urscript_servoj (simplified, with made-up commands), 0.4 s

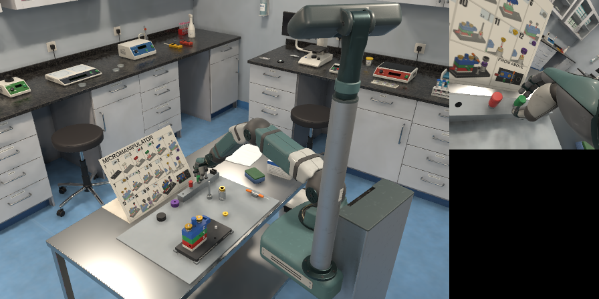R joints 10 76 59 0 14, 809 -114 73, 17 11 -98, 93 -36 11, 32, tips 16 24 124, 24 70 125, 7 70 125. Torso joints 840. Base. Camera -471 875 1125, 65 -58 -49, -67 -74 0
servoj([0.1814, 1.3330, 1.0293, 0.0027, 0.2392])
rq_move(171)
set_thumb([0.016, 0.024, 0.124])
set_index([0.024, 0.070, 0.125])
set_middle([0.007, 0.070, 0.125])
set_torso([0.840])
set_base([0.000, 0.000, 0.0000])

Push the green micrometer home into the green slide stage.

servoj([0.1813, 1.3359, 1.0278, 0.0014, 0.2394])
rq_move(191)
set_thumb([0.015, 0.028, 0.124])
set_index([0.024, 0.066, 0.125])
set_middle([0.007, 0.066, 0.125])
set_base([0.000, 0.000, -0.0002])
